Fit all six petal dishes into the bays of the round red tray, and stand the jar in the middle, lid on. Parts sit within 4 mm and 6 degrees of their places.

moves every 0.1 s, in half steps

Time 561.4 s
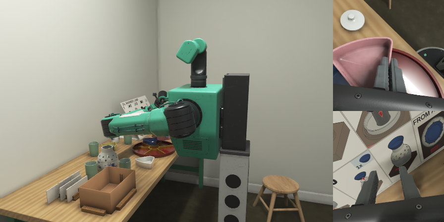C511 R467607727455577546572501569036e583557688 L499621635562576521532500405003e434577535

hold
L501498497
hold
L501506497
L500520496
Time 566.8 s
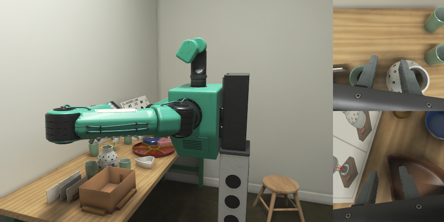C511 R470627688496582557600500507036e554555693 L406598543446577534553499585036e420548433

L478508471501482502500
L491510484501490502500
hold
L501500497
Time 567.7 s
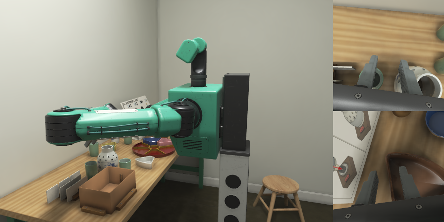C511 R470629688497582557600500506036e554556693 L403600539442576529545499589036e421549431

R503532497
R501526497 L502498499
R499516498
R502506499
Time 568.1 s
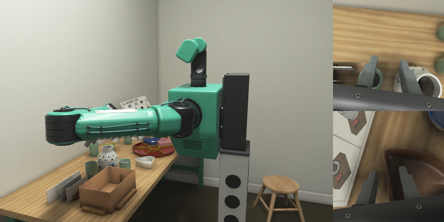C511 R471635688496582557600501505036e552557693 L403600539442576529545500589036e421549431

R502500499
hold
R501498497500500500464
hold
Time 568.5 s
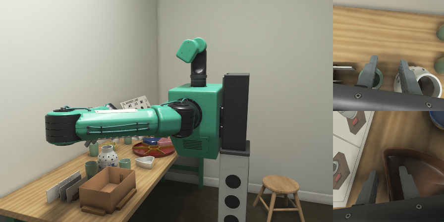C511 R471635688496582557600501505036e552557693 L403600539442576529545499589036e421549431

hold
hold
hold
hold
R501482497
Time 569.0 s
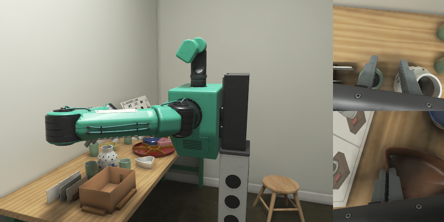C511 R471635688496582557600501505003e552557693 L403600539442576529545499589036e421549431

R500464496500498500500
R498448486500486500500
R496444473500474500500
R495452465500468500500
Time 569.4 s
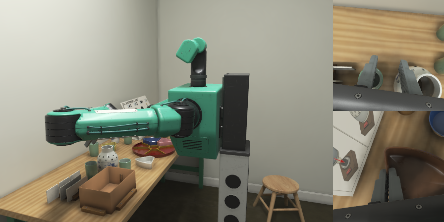C511 R470626685490582556599501515003e556556693 L403600539442576529545500589036e421549431

R495464460500464500500
R495476460500462500500
R493480461500462500500
R495484460500462500500
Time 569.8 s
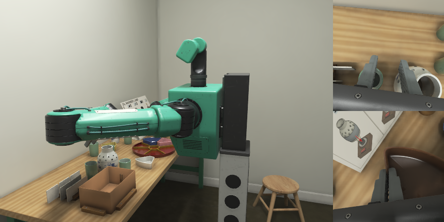C511 R469621677476582551591501542003e562555692 L403600539442576529545499589036e421549431

R494486459500462500500
R496488458500462500500
R496490458500462500500
R496490458500462500500
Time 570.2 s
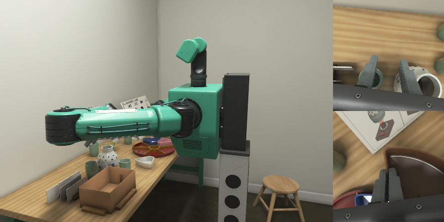C511 R468619669463582544578501563003e567556692 L403600539442576529545499589036e421549431

R496490458502462499500
R496492458502462499500
R496494458500464500500
R496494458500464500500
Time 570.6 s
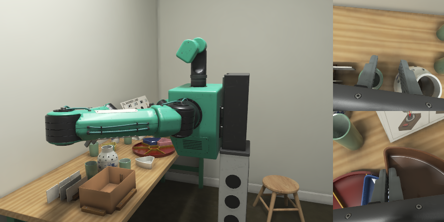C511 R467618661453582532557501582003e571556691 L403600539442576529545499589036e421549431

R498494457500462500500
R498494457500462500500
R500496456500462500500
R500496456500462500500
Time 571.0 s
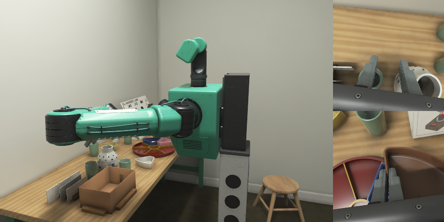C511 R466617651445582516529501596003e574556690 L403600539442576529545499589036e421549431

R500496456500462500500
R498494457500462500500
R498494457500462500500
R500496456500464500500
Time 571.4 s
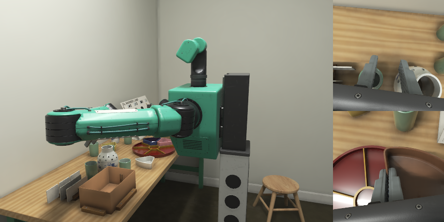C511 R465617643443582502504501600003e575556690 L403600539442576529545499589036e421549431

R501496455500464500500
R501496455500462500500
R500496458500462500500
R500498458500462500500
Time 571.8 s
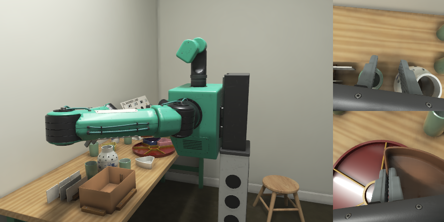C511 R465616633445582484473501596003e574556690 L403600539442576529545499589036e421549431

R502498457501462502500e477492506
R502498457501462502500e474490505 Le500496500
R502498457502462499500e469492505 Le502498499
R503498459502462499500e466496507
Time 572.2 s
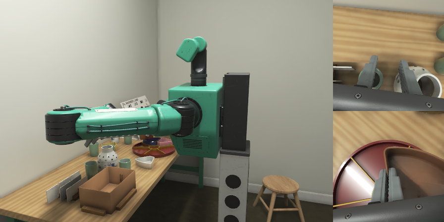C511 R466617624452582469447501585003e568555692 L403600539442576530545499589036e421549431

R503498459500462500500
R505500458500462500500
R505502458501462502500
R503504459501464502500
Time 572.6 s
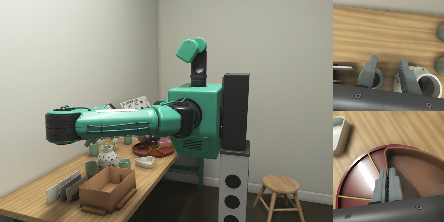C511 R466617615462582457425500566003e561554693 L403600539442576529545499589036e421548431

R505506458500464500500
R505508463500466500500
R504510470500470500500
R503516479500480500500
